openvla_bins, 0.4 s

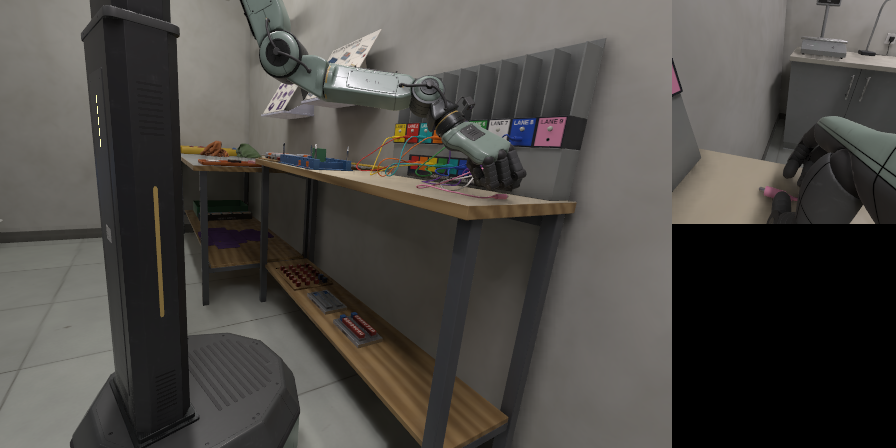R 356 -75 711, 40 83 38, 36 24 -90, 9, tips 22 36 129, 23 77 131, 8 52 90, -13 48 80. Base. Camera 934, 7 -97 -23

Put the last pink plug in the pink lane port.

130 146 133 128 122 127 20 128 128 128 128 128 128 128 128 128 128 128 128 128 128 128
